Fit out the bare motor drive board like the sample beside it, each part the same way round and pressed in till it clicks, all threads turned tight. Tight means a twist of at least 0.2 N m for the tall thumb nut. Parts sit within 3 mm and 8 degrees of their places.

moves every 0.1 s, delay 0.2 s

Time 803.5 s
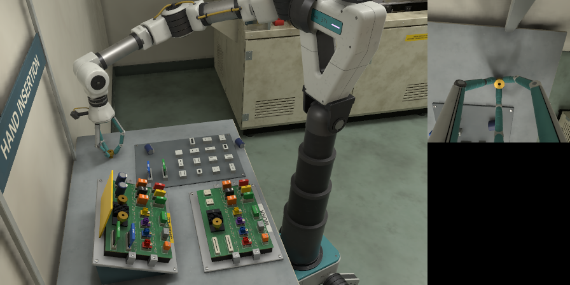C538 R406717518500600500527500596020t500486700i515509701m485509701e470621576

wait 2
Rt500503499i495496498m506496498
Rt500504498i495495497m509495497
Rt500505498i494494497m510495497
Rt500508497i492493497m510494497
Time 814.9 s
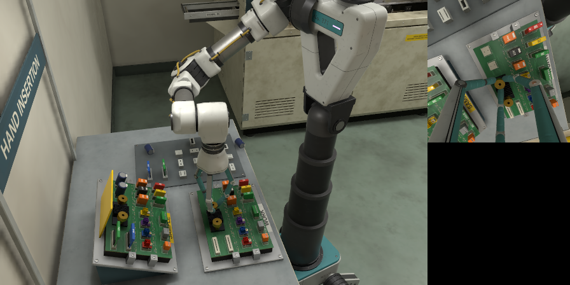C538 R496706445498600498574500433020t500486700i516507701m487514701e480650532

R503500499
hold
hold
R503498499
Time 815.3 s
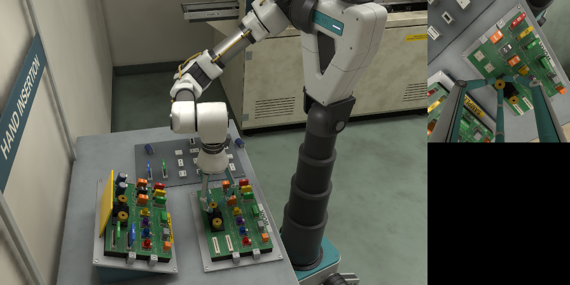C538 R496706445499600499554499416020t500487700i516508701m486512701e482652532

R503497499
R503495499
R503495500
R503495500
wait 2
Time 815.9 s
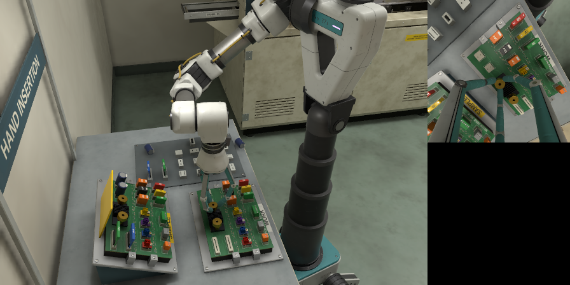C538 R496706445499600499554500416020t500487700i516508701m486512701e482652532

R503496499t500500499i497498499m505496498
Rt500499500i500499500m501500500
Ri501500500m499500500
Rt500499500i502501500m499501500
Rt500499500i503502500m498501500
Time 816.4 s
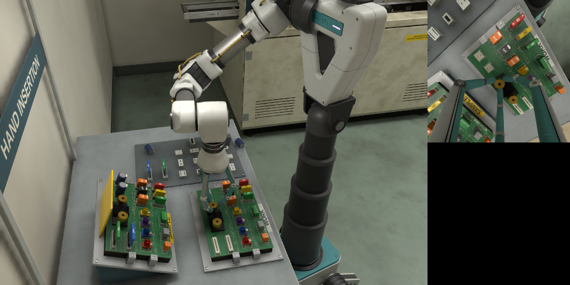C538 R497705445499600499554500416023t500485700i516508701m485513702e482652531

Rt500498500i503502500
Rt500492500i505504499m495502499
Rt500493499i502502498m497499498
Rt500496499m498498498
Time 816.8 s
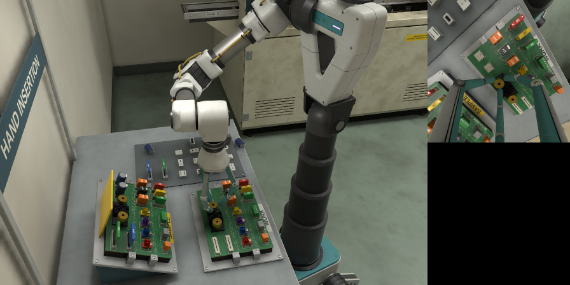C538 R497705445499600499555499416028t500483700i519510701m483514702e482652531

Ri499500499m500497499
R501499500500488501500i499500500
R501499499500468501500e485479502
R501499499501448501500i499500500
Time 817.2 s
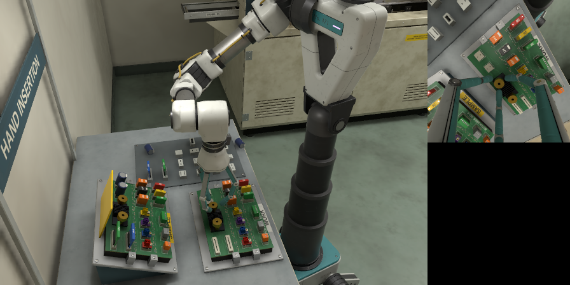C538 R497705445499600499555499416034t500477699i521511699m480512700e482652531

R501499499501436501500e478467501
R501500500501431501500
R501500500501430501500
R501499500501429501500
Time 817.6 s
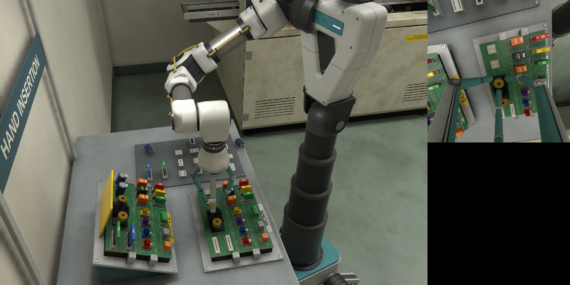C538 R497705445498600499590501457033t500477699i520511699m480512700e477645531

R502499499501429501500
R501499499501429501500
R502500499501429501500
R501500500501429501500
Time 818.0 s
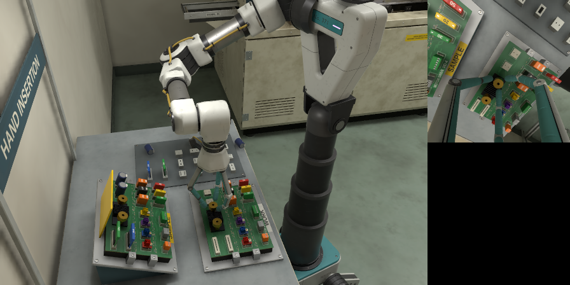C538 R497705445498600498594502533033t500477699i520512699m480512700e472637531

R501499500501429501500
R501499500501429501500
R501499499501429501500
R501499499501429501500
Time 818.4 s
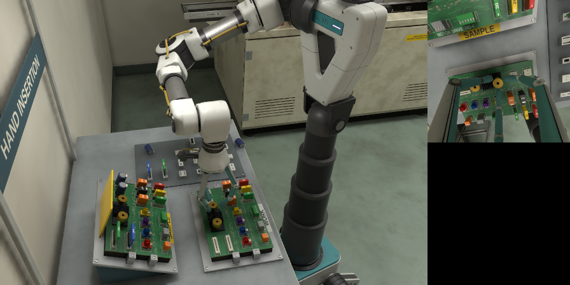C538 R497705445499600498544502590033t500477699i520511699m480512700e469631530

R501500499501429501500
R501500500501429501500
R501499500501429501500
R501499500501429502500
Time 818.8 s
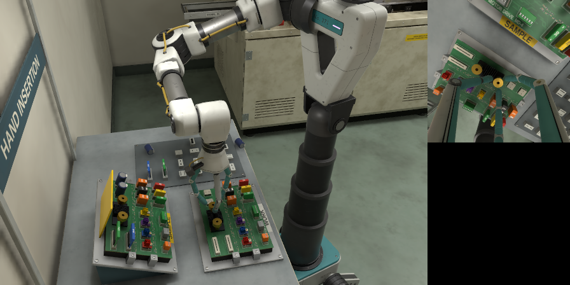C538 R497705445499600498468501595033t500477699i520512699m480512700e467625529

R501499499501429501500
R501500499501429501500
R501500499501429501500
R502500500501429501500
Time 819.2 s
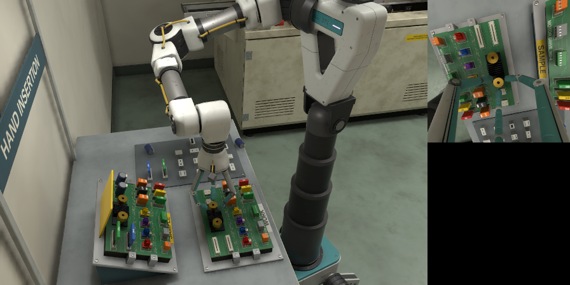C538 R496705445498600498410499544033t500477699i520512699m480512700e466620528

R501499499501429501500
R502499499501429501500
R501499499501429501500
R501499499501429501500
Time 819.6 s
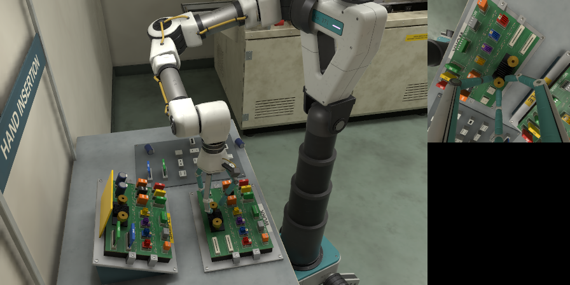C538 R497706445499600498405498468033t500477699i520512699m480512700e465616527

R501499500501429501500
R501499499501440501500
R501500500501461501500
hold
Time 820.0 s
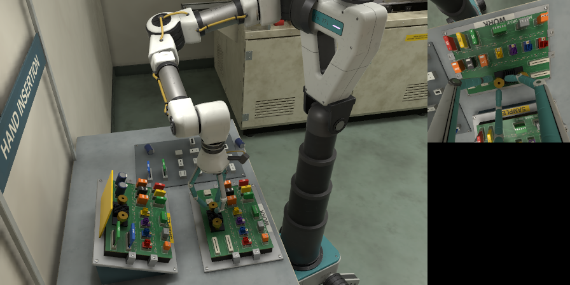C538 R496705445499600498455498411033t500477699i520512699m480512700e464612525

hold
hold
hold
Rt500502500i498499500m503498500
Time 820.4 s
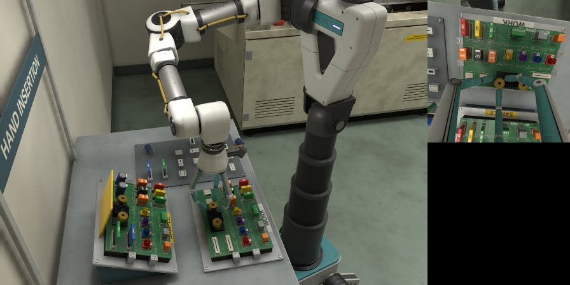C538 R496706445499600499478498402033t500477699i520512699m480512700e464611525

Rt500505500i496498500m505497500
Ri496498500
Rt500504500i496498500m505497500
Rt500504500i500499500m505497500
Rt500504500m505497500
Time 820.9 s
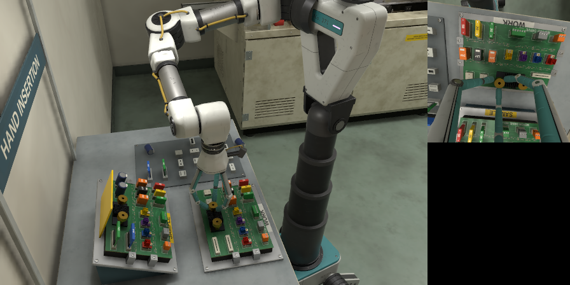C538 R496706445499600499478498402025t500481699i517510700m484509700e464611525

Rt500502500i496498499m504498499
R502499499t500506498i489494497m509495496
R502499499500503500500t500509496i485492494m513492494
R502499499499521500500i486492495
R501499500499542499500m513493495
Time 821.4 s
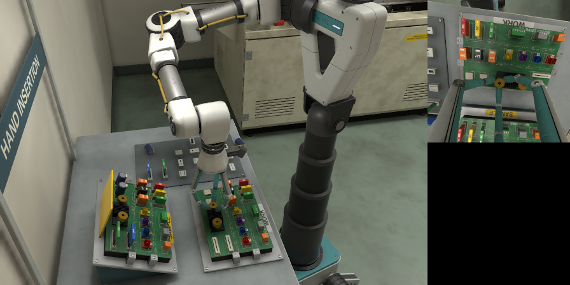C538 R496706445499600499478498402021t500484699i516509700m487508700e464610525

R501499500499559499500m514493495
R501499500499567499500t500510497
R502499499499570499500t500509497i486494495
R502498499499571499500i486496496m511492496
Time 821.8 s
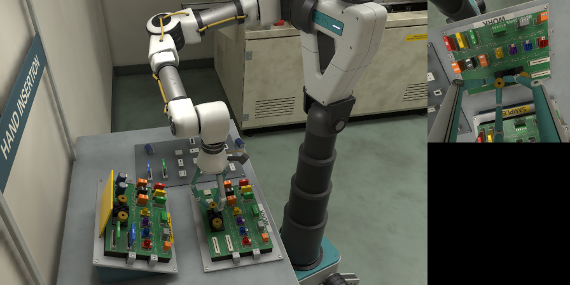C538 R496706445499600498438498421020t500484699i516508699m488508700e464612526

R501498499499571499500
R501499499499571499500
R501499499499571499500
R501499499499571499500t500511497i485494495m514491494
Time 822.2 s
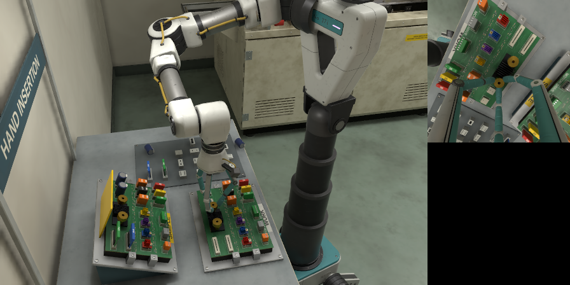C538 R497706445499600498403499478020t500484699i516508699m487508700e465616527

R500499499499571499500i484494495m515491494
R500499499499571499500t500512496i484493494m517490493
R500499499499571500500t500514496i483493494m518490493
R500499500499571500500
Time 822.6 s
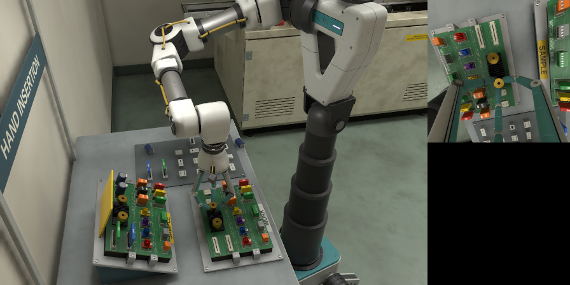C538 R497706445499600498420500561020t500483699i515508699m487507700e466621528

R500499500499570500500
R500499500499571499500
R500499500499571499500
R500499500499571499500
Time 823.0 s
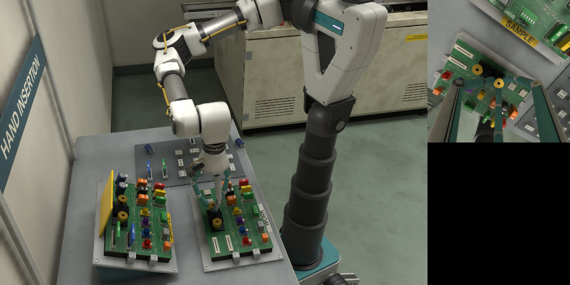C538 R497706444498600498486502599019t500484699i514508699m486507700e468626529

R500499500499571499500
R500499501500571499500
R500499501500571499500
R500499501500571499500
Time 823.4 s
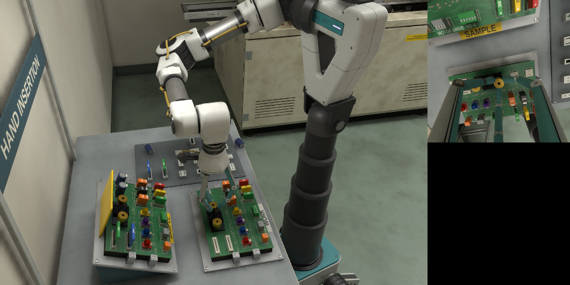C538 R497706444499600498559502580019t500484699i514509699m486507700e470631530

R501499501499571500500t500512496i484491494m519490492
R501499501499570500500
R501499501499570500500
R501499501499570499500
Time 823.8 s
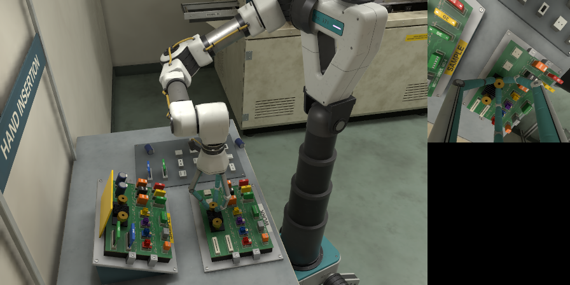C538 R496706444499600498599501515019t500485699i514509699m486508700e472638531

R501499501499571499500
R501499500499567499500
R502499500500549499500
R502499500500528500500
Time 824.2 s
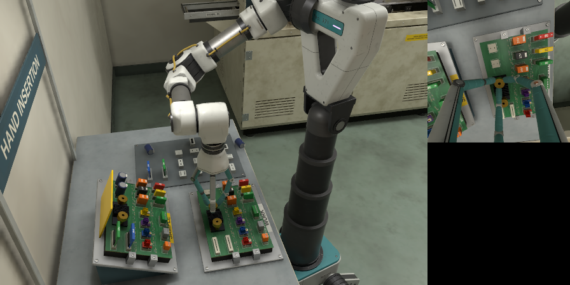C538 R496706444499600498581500442019t500485699i515509699m487508700e476644532

R502499500500512500500
hold
hold
hold
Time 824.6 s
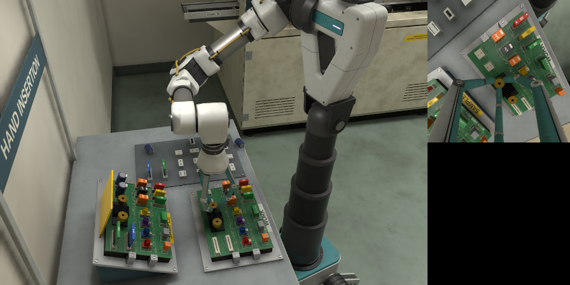C538 R496706444499600498558499418019t500485699i515509699m487508700e479648532

hold
Rt500506498i491495497m509494496
Rt500501500i500500501m501500500
Rt500499500i501501500m499500500
Rt500498500i501501500m499501500
Rt500498500i502501500m499501500
Rt500497500i502501500m498501500
Rt500497500i503501500m497502500
hold
Rt500498500m497501499
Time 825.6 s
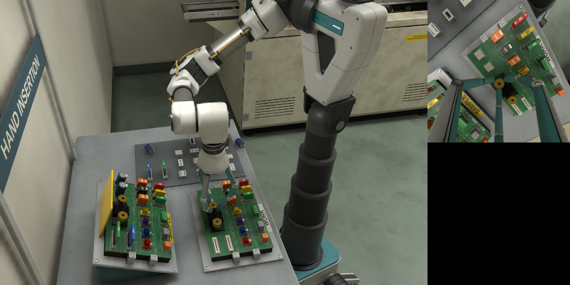C538 R497706445499600498557499418026t500482699i517510700m484510700e479649532

hold
R501499500500488500500
R501499500501467501500t500499500
R501499500501448501500
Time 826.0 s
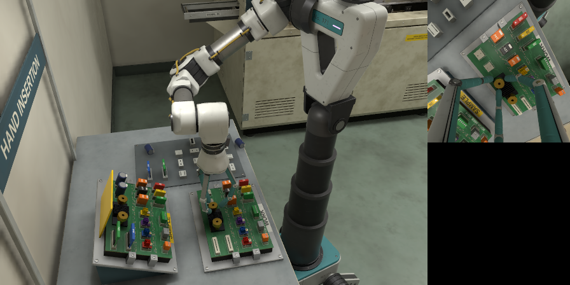C538 R497706445499600498557499418032t500479699i520511700m480511699e479649531

R501499499501436501500
R501499499501432501500
R501499499501430501500
R501499500501429501500
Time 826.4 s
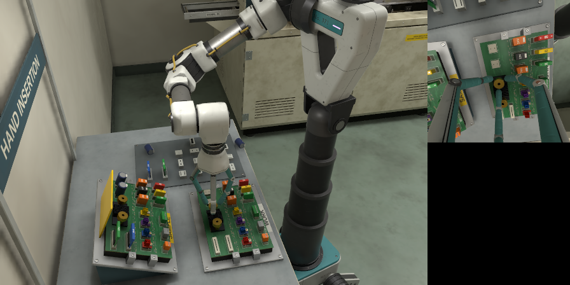C538 R497706445499600499592501460033t500478699i520511700m480512699e476644531

R501499500501429501500
R501499500501429501500
R501499500501429501500
R502499500501429501500
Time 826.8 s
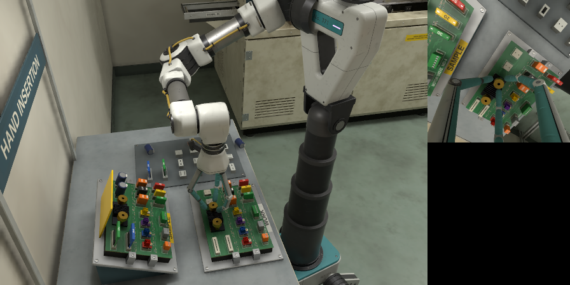C538 R496706445499600499593502536033t500478699i520511700m480512699e472637531

R501499499501429501500
R501499500501429501500
R501499499501429501500
R501499500501429501500
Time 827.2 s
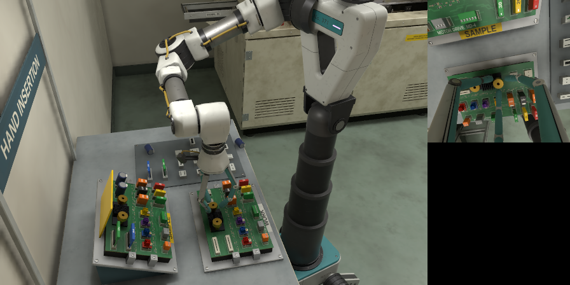C538 R496706445499600499541502591033t500478699i520511700m480512699e469631530

R501499499501429501500
R502499500501429501500
R502499500501429501500
R502499500501429501500
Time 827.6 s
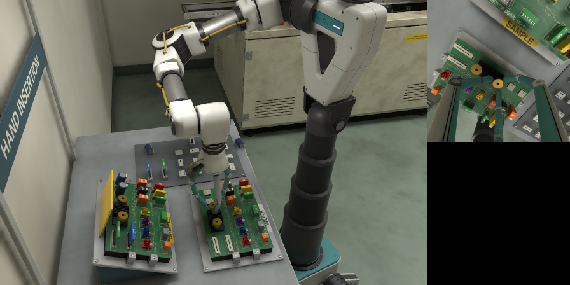C538 R496706445499600499465501594033t500478699i520511700m480512699e467625529

R501499499501429501500
R501499499501429501500
R501498499501429501500
R502499500501429501500
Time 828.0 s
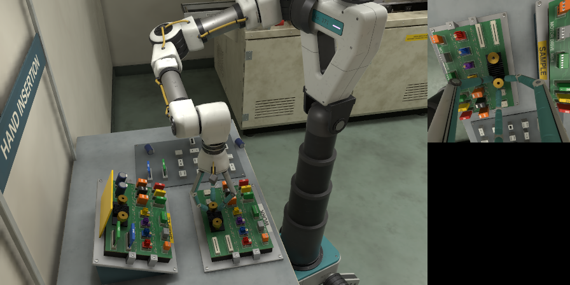C538 R497706445498600499414499550033t500478699i520511700m480512699e466620527

R501499500501429501500
R502499500501429501500
R501499499501429501500
R501499499501429501500
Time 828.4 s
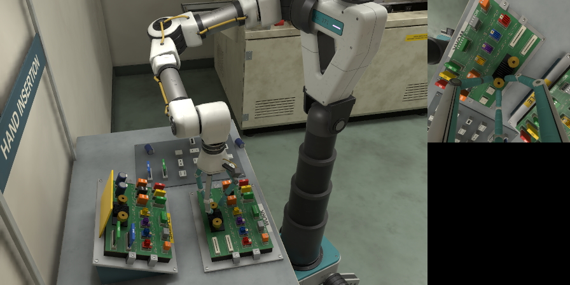C538 R497706445498600498406498465033t500478699i520511700m480512699e465616526

R501499500501429501500
R501499500501440501500
R501499500501461501500
hold
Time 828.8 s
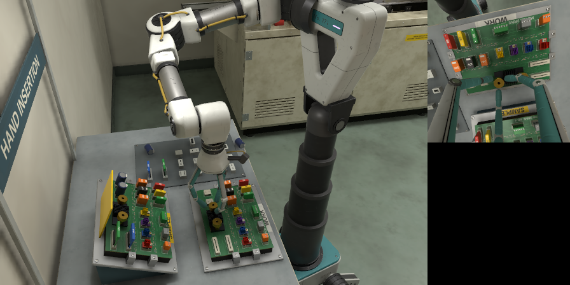C538 R496706444499600498457498410033t500478699i520511700m480512699e464612525

hold
hold
hold
Rt500502500i497498499m502499500
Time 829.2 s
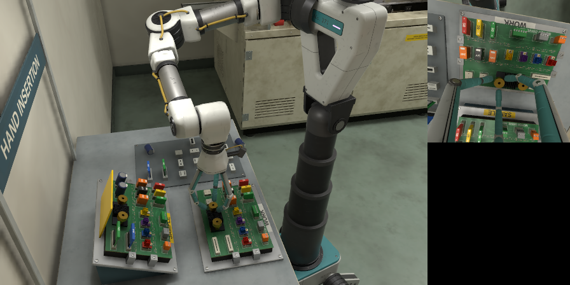C538 R496706445499600498481498402033t500478699i520511700m480512699e464610525

Rt500504500i495497499m504498500
Ri495497500
Rt500504500i500501500m504498500
Rt500504500i501501500m504498500
Rm504498500
Rt500499500m499500500
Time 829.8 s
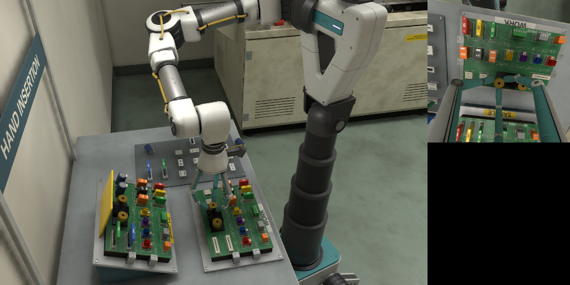C538 R496706444499600498481498402025t500482699i517509700m484509699e464610525

Rt500503499i494496498m504497498
Rt500507498i489494497m509494497
Rt500506498i492495497m508496497
R502499500500503500500t500506498i491495497m509495497
R502499500500521500500t500508497i489494496m510494496
R502499499499543499500i488494496m511494496
R502499499499560499500
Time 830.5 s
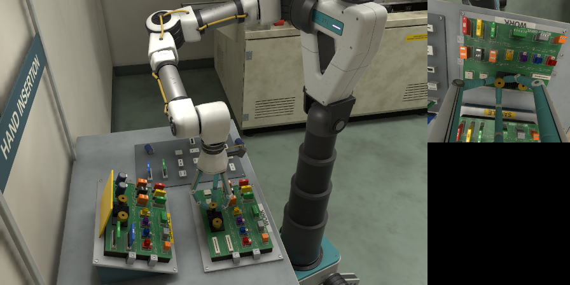C538 R496706445499600498480498402021t500484699i516509699m486508699e464610525

R501499499499567499500
R501499499499570499500
R501499499499571499500
R501499499499571499500
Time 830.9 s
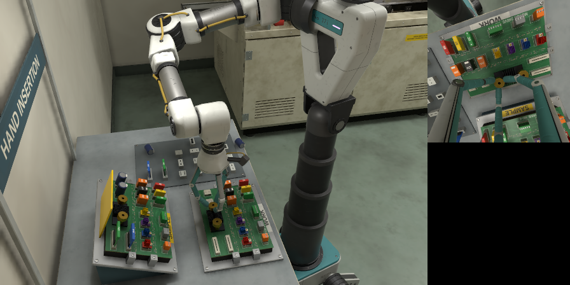C538 R496706445499600498440498420020t500484698i516509699m486508699e464613525

R501499499499571499500t500511497i486493495m513493495
R501499499499571500500t500509497i487494496m511494496
R501499499499571500500t500511497i486494495m513493495
R500499499499571500500t500512496i484493494m515493494
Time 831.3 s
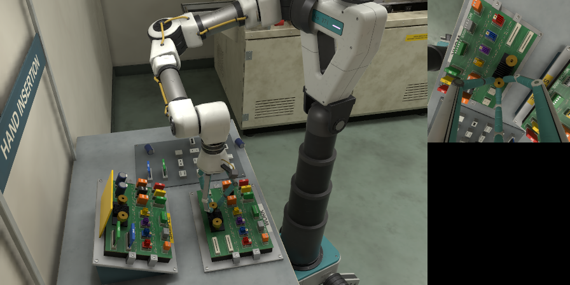C538 R497706445499600498400499494020t500484699i516508699m487507699e465617527

R500499499499571499500t500513496i484492494m516492494
R500499499499571499500m516493494
R500499500499571499500
R499499500499572500500
